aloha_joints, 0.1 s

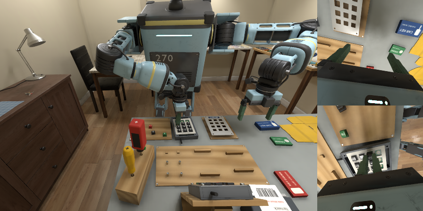R joints 101 2 -113 106 77 -70 5, 308 46 46, 0 0 -100, -98 -22 0, 13. L joints 125 79 -124 128 82 -74 59, 345 370 127, 1 0 -100, -17 99 -1, 110. Torso joints 476. Base. Camera 901 62 510, -83 -16 -53, -17 98 -3
[2.175, 1.376, -2.171, 2.228, 1.426, -1.288, 1.023, 1.00, 1.766, 0.033, -1.967, 1.855, 1.349, -1.223, 0.088, 0.12, 0.476, 0.000, 0.000, 0.000]

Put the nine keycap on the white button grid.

[2.175, 1.377, -2.171, 2.228, 1.426, -1.288, 1.023, 1.00, 1.759, 0.031, -1.974, 1.851, 1.336, -1.218, 0.095, 0.09, 0.476, 0.000, 0.000, 0.000]
